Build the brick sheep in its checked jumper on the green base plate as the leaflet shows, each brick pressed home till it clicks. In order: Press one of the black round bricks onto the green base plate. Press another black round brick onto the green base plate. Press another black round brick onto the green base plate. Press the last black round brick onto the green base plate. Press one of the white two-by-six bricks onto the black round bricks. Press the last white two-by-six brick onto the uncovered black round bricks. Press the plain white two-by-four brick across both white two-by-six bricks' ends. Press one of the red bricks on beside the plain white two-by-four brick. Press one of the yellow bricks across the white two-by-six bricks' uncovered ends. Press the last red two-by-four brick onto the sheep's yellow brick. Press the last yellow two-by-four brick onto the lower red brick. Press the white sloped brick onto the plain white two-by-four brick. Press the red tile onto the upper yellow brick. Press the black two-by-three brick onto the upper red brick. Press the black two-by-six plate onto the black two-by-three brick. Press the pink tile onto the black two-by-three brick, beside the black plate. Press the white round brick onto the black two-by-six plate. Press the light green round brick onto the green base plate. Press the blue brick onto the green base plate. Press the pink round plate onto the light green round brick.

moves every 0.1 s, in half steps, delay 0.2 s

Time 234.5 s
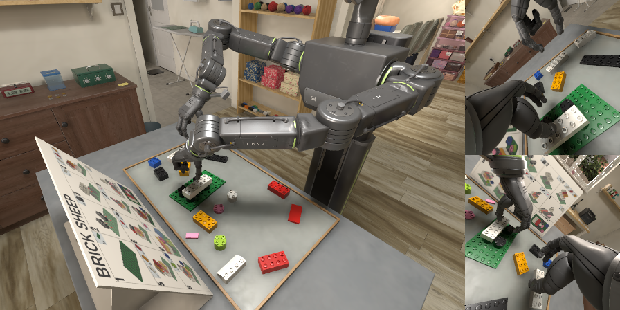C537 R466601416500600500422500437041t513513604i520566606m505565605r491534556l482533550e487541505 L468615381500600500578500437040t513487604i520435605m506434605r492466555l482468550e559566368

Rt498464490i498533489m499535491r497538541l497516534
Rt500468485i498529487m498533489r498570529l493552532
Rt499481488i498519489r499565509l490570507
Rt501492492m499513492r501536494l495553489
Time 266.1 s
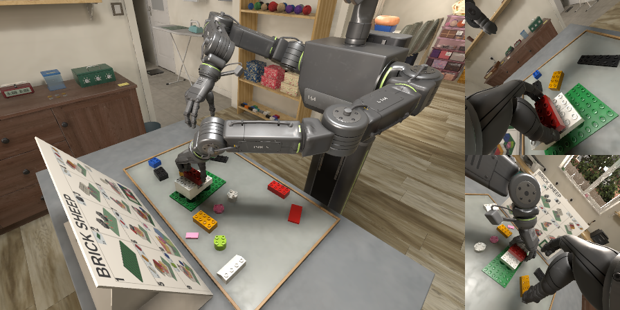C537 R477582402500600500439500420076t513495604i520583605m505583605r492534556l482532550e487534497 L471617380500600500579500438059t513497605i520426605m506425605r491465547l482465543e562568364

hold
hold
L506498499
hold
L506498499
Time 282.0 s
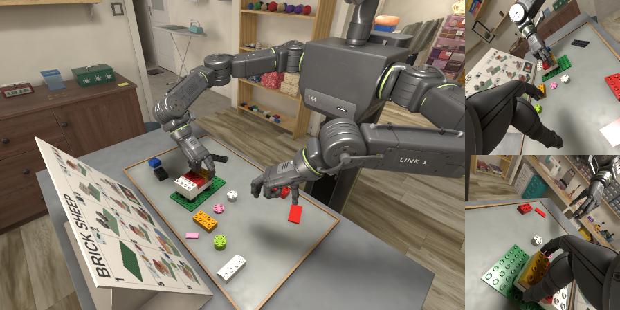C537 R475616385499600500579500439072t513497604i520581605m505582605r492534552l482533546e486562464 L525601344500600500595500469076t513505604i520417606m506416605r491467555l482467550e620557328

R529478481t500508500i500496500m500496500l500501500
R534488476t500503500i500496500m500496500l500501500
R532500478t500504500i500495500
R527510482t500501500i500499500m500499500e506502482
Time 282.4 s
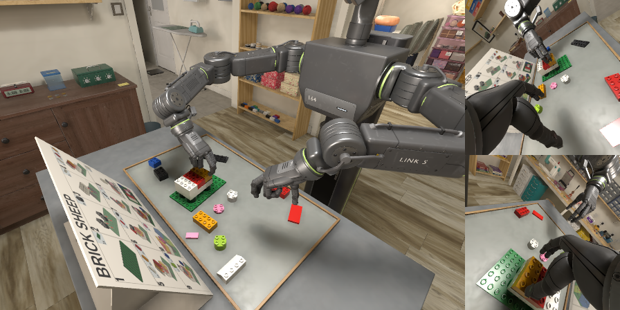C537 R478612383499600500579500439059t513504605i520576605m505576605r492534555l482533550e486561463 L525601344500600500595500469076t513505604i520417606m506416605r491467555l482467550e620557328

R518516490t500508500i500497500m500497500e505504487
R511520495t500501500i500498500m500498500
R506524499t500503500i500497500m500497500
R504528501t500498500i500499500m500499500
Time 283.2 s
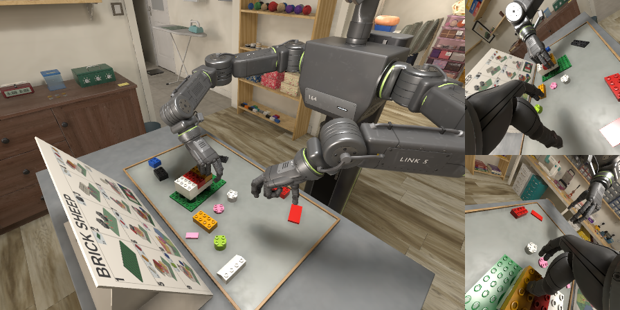C537 R482615380499600500579501439050t513507604i520570605m505570605r492534555l482533550e487562460 L525601344500600500595500469076t513505604i520417606m506416605r491467555l482467550e620557328

R498532502499500496500
R497528505t500503501
R494516508
R492502508t500505501
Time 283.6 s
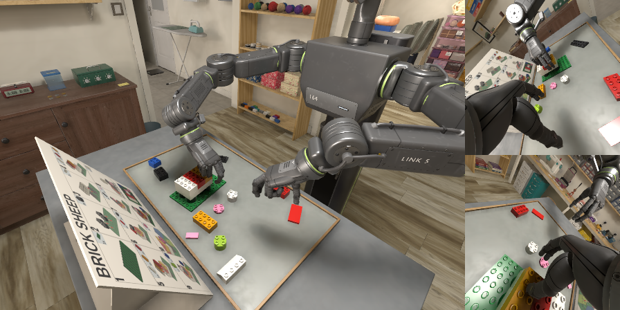C537 R483616379497600501579503439053t512505604i520571605m505570605r492534555l482533550e488563459 L525601344500600500595500469076t513505604i520417606m506416605r491467555l482467550e620557329

R490484510
R492470510t500504501
R496460509t499502500
R500460508t500499500e497480505
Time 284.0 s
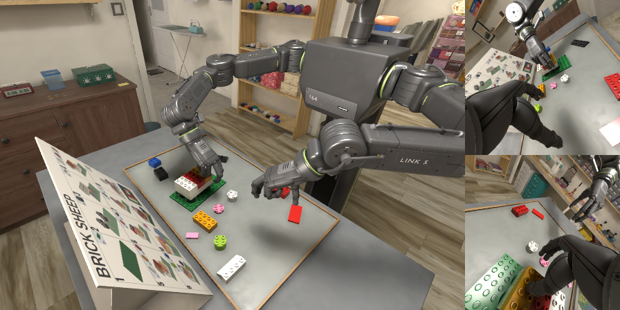C537 R481616380499600501579502439048t513509605i520571605m505570605r492534555l482533550e487562461 L524602344500600500595500469076t513505604i520417606m506416605r491467555l482467550e620557328

R501472506
Rt500498500
R500494502
hold
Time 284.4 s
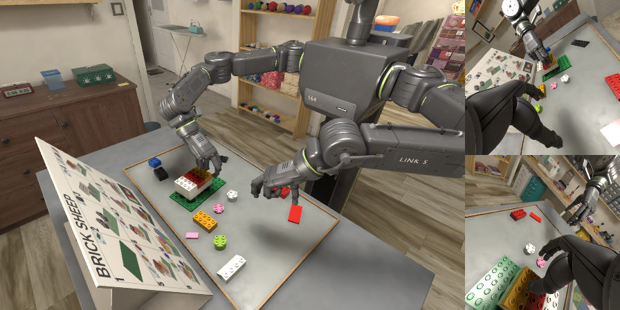C537 R481611381500600500579500439049t513509605i520571605m505570605r492534555l482533550e487560462 L525601344500600500595500469076t513505604i520417606m506416605r491467555l482467550e620558328

hold
hold
R498484511 L508506517500504500500
R494470518500502500500t500502500i500497500m500497500 L511512532500510500500e502500500
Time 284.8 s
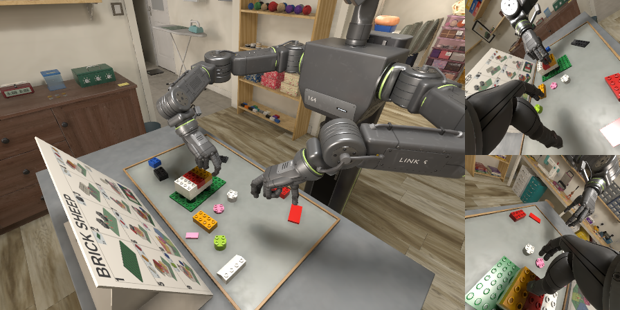C537 R481610381500600500579500439049t513509605i520571605m505570605r492534555l482533550e487559462 L525601344500600500595500469076t513505604i520417606m506416605r491467555l482467550e620558328

R482460541500512500500t500503500i500498500m500498500 L519524555500518500500
R471462562500526500500t500509499i500496500m500496499r500500499l500500499 L525532574500526500500
R461472582500538500500t500500499i500499500m500499500r500500501l500499500 L531542593500532500500
R455480592500544500500t500499500 L534548607500536500500
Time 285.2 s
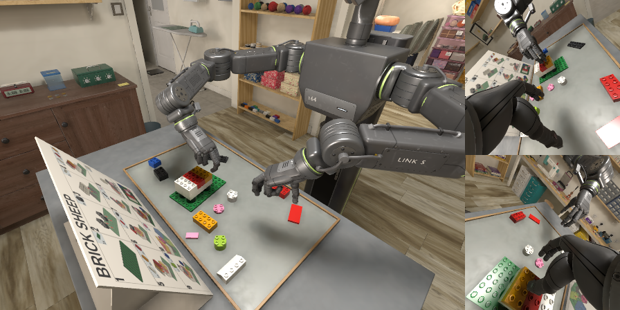C537 R479606383500600500577500437045t513511605i520569605m505568605r492534555l482533550e485557467 L526604349500600500593500464076t513505604i520417606m506416605r491467555l482467550e621558328

R452486597500548500500r500500501l500500501 L538552613500538500500
R452492599500548500500e496488612 L538554614502538500500e482526504
R452494599500548500500e502488610 L536554605502536500500e482522502
R452494599500548500500e510488608 L533552593502534500500
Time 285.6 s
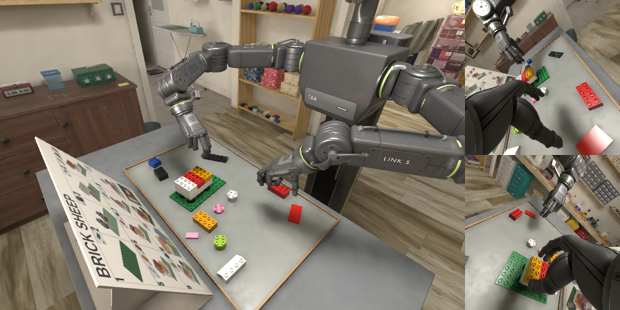C537 R472603397500600500560500420044t513511605i520568605m505568605r492534556l482533550e483555485 L531611364500600499585499447076t513505604i520417606m506416605r491467555l482467550e620562329

R452494599500548500500e515492603 L524548570500526500500
R454494598500548500500 L517542549500518500500
R454494596500548500500 L510528526
R457494590500544500500 L507516513
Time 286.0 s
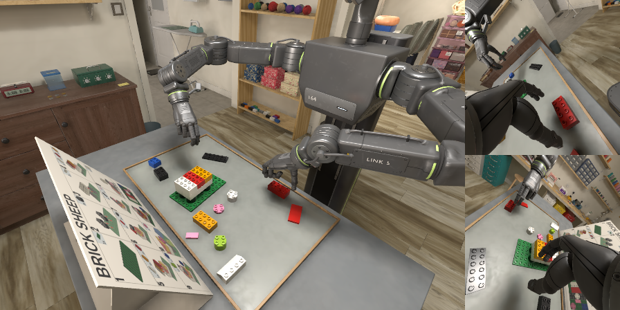C537 R464602412499600500538500407044t513511605i520568605m505568605r492534556l482533550e484553502 L535619378500600499574500433076t513505604i520417606m506416605r491467555l482467550e617565329

R464496578500536500500
R473496561500526500500
R482498539
hold
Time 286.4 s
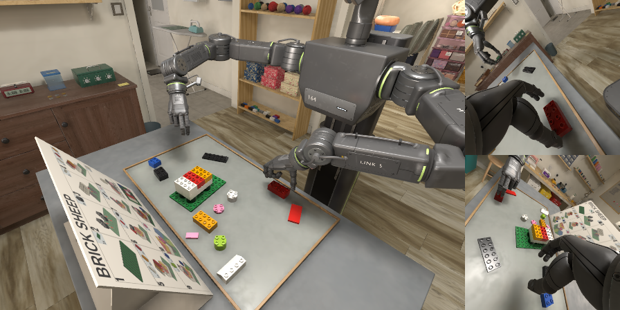C537 R457602426500600500516500401044t513511605i520568605m505568605r492534556l482533550e488554514 L536622381500600500573500431076t513505604i520417606m506416605r491467555l482467550e617566329

hold
hold
hold
hold
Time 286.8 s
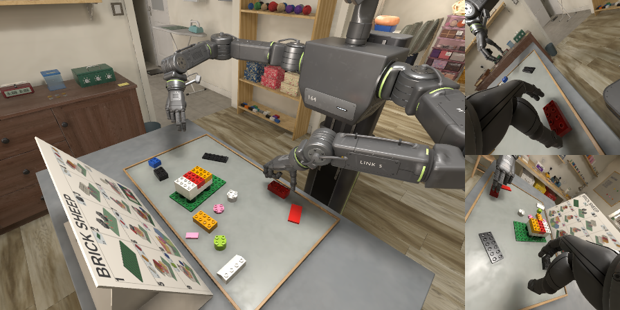C537 R455602429500600500511500401044t513511605i520568605m505568605r492534556l482533550e488554516 L536622381500600500573500431076t513505604i520417606m506416605r491467555l482467550e616566329

hold
hold
R504498499
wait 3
L502506502
L502514502
L502524500
L502528500
L502530500
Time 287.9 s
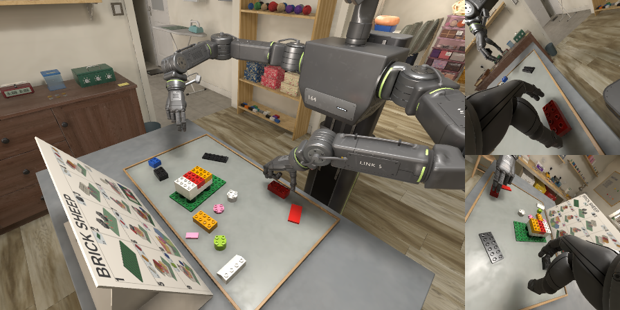C537 R455602429500600500511500401044t513511605i520568605m505568605r492534556l482533550e488554516 L536623381500600500573500431076t513505604i520417606m506416605r491467555l482467550e616567329

L502530500t500497500i500502500m500503500
L504526499t500494500i500504500m500505500
L504518499i500504500m500505500
L502510500t500495500i500504500m500505500
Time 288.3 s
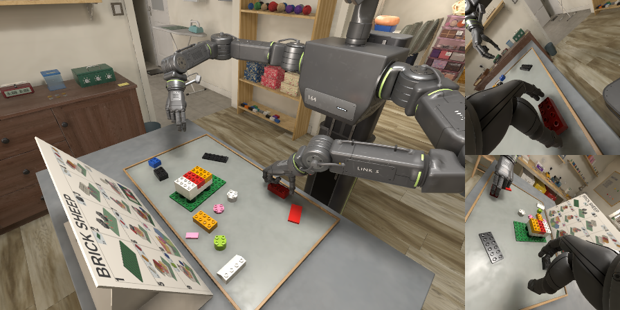C537 R455602429500600500511500401044t513511605i520568605m505568605r492534556l482533550e488554516 L536629381500600500573500431071t513502605i520419606m506419605r491467555l482467550e616569330

L502504502t500495500i500504500m500505500
Lt500495500i500504500m500505500
Lt500499500i500504500m500501500
Lt500496500i500501500m500502500
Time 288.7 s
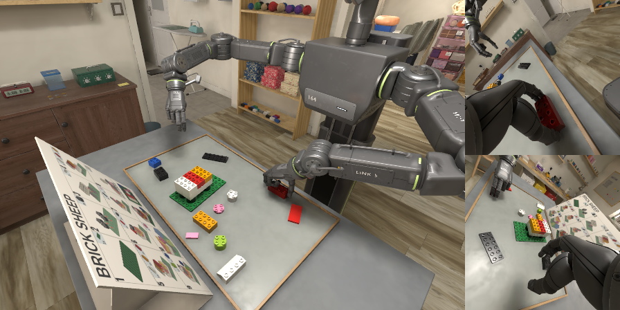C537 R455602429500600500511500401044t513511605i520568605m505568605r492534556l482533550e488554516 L536630381500600500573500431061t513497604i520424605m506424605r491467555l482467550e616570330

L502496500t500488500i500503500m500505500r500499498l500499499
L498482500t501481499i499506500m499508499r500500497l501500498
L488466501i499507500l501500498
L464448504t501482499i499510500m500510499r500500498l501500498
L438438506500498500500r500500498l501500498
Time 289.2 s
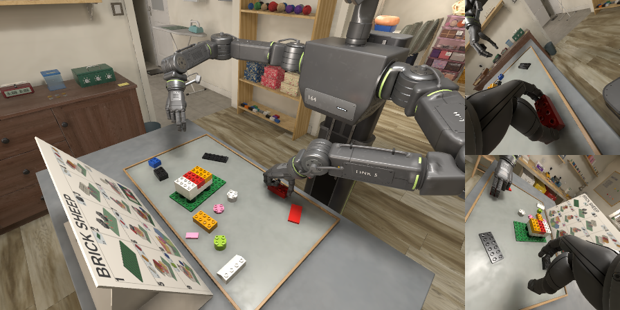C537 R455602429500600500511500401044t513511605i520568605m505568605r492534556l482533550e488554516 L536628381500600500573500431059t513495604i519424605m505424605r491467553l482467548e616569330

L408438508500496502500r500500498e416474517
R502498500 L386444511500494500500t500482499i500509500r500500498l500500498
L372448512500494502500
L366452514500492502500r500500498l500500498
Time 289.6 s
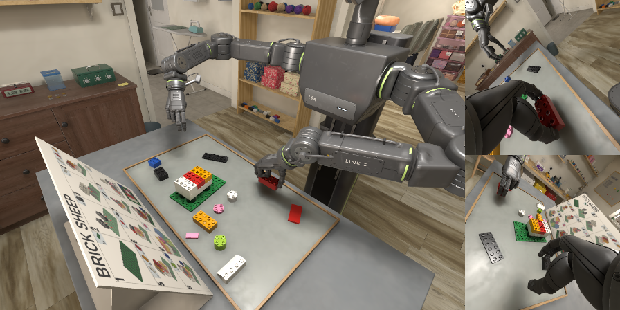C537 R455601429500600500511500401044t513511605i520568605m505568605r492534556l482533550e488554516 L523619381500600500574500432059t513496604i520424605m506424605r492467551l483467546e605566332

L366454514500492502500
L366454514500492502500
L364456514500492502500r500499499l500499499
L366460514e389482582
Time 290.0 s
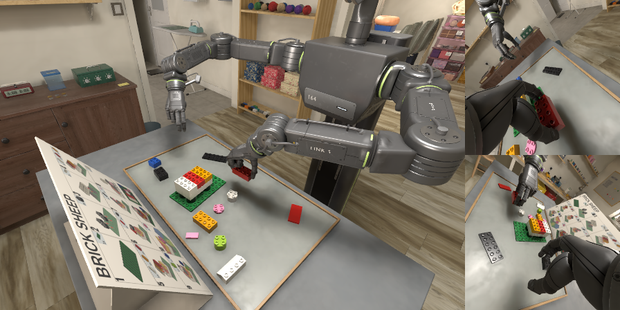C537 R455601429500600500511500401044t513511605i520568605m505568605r492534556l482533550e488554516 L502612383501600500576500435059t512496604i520424605m506424605r492467549l482467544e587564339

L374476512498494502500e397488589
L387492509498494502500
L419512506t501482499r500499499l500499499
L452528505
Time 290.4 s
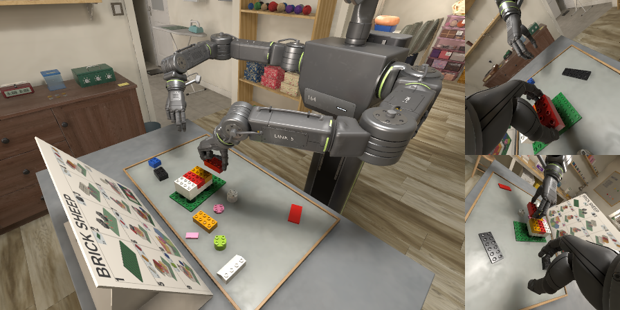C537 R455602429500600500511500401044t513511605i520568605m505568605r492534556l482533550e488554516 L482608385501600501578500437059t512496604i520424605m506424605r492466548l482466543e571562352

L478528501
hold
hold
Lt502482499m499510499r500499499
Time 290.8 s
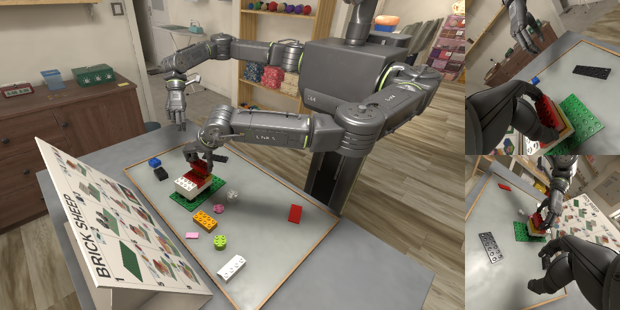C537 R455601429500600500511500401044t513511605i520568605m505568605r492534556l482533550e488554516 L475612385500600500579500438059t512496604i520424605m506424605r492465547l482465543e566564358

hold
hold
hold
hold
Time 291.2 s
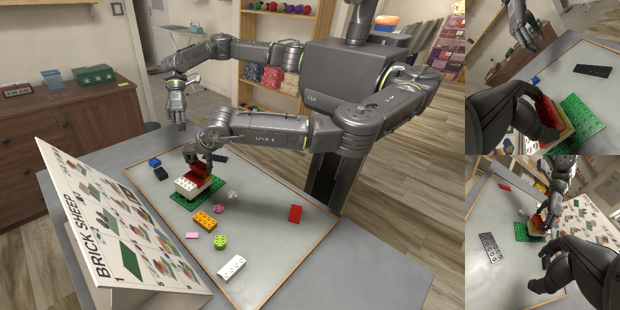C537 R455601429500600500511500401044t513511605i520568605m505568605r492534556l482533550e488554516 L475612385500600500579500438059t513496604i520424605m505425605r492464547l482465542e565564358

L506498499
hold
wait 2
Lt500481499
L504498499
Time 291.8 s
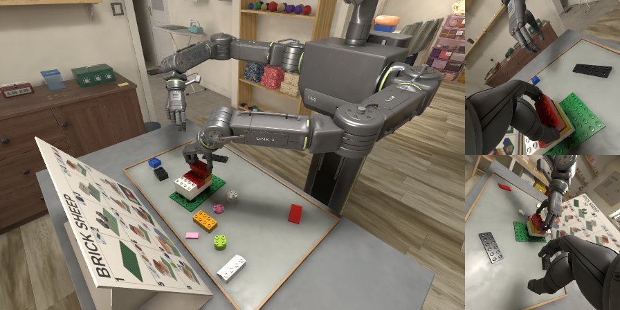C537 R455601429500600500511500401044t513511605i520568605m505568605r492534556l482533550e488554516 L475612385500600500579500438059t513496604i520424605m505425605r492464547l482465542e566564358

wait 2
L504498499500502500500
L502500500500504500500
L502504500
L502506500
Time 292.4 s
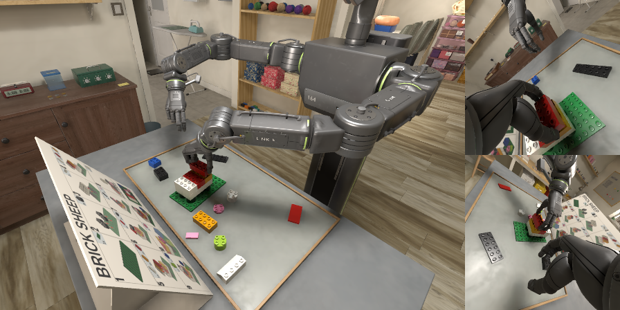C537 R455601429500600500511500401044t513511605i520568605m505568605r492534556l482533550e488554516 L475612385500600500578500438059t513496604i520424605m505425605r492464547l482465542e566565358

L504508501
L504508501
L504506501
hold
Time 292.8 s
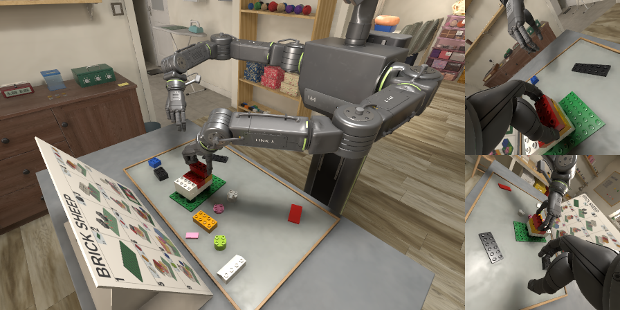C537 R455601429500600500511500401044t513511605i520568605m505568605r492534556l482533550e488554516 L475613385500600500578500437059t513496604i520424605m505425605r492464547l482465542e565565358

hold
hold
L504502501500498500500
hold
hold
